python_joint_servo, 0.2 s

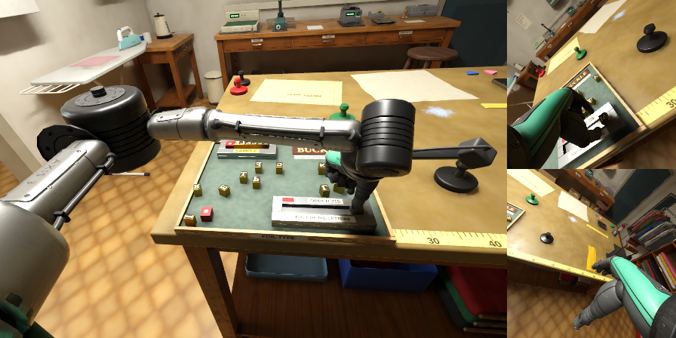R joints 143 84 -85 102 93 -101 19, 415 -420 342, 0 0 -100, 100 0 0, 96, tips 15 -12 123, 21 106 124, 4 106 125, -13 107 122, -28 104 102. L joints 98 29 -88 112 52 -96 96, 503 29 67, 2 0 -100, -97 -26 -2, 17, tips 15 -24 124, 15 -69 125, 7 -43 73, -10 -40 66, -22 -39 59. Torso joints 218. Base. Head 26 31. Camera 150 38 399, 68 38 -63, 43 -90 -7
right.servo_j([2.489, 1.460, -1.489, 1.778, 1.625, -1.761, 0.324])
right.gripper.move(0.096)
right.move_thumb(0.015, -0.012, 0.123)
right.move_index(0.021, 0.106, 0.124)
right.move_middle(0.004, 0.106, 0.125)
right.move_ring(-0.013, 0.107, 0.122)
right.move_little(-0.028, 0.104, 0.102)
left.servo_j([1.716, 0.515, -1.543, 1.961, 0.907, -1.669, 1.671])
left.gripper.move(0.017)
left.move_thumb(0.015, -0.024, 0.124)
left.move_index(0.015, -0.069, 0.125)
left.move_middle(0.007, -0.043, 0.073)
left.move_ring(-0.010, -0.040, 0.066)
left.move_little(-0.022, -0.039, 0.059)
torso.move(0.218)
base.move(0.000, 0.000, 0.000)
head.move(0.452, 0.536)

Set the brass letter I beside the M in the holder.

right.servo_j([2.490, 1.459, -1.488, 1.780, 1.625, -1.763, 0.326])
left.servo_j([1.708, 0.750, -1.520, 2.139, 0.930, -1.511, 1.434])
left.move_middle(0.007, -0.044, 0.073)
left.move_little(-0.021, -0.039, 0.059)
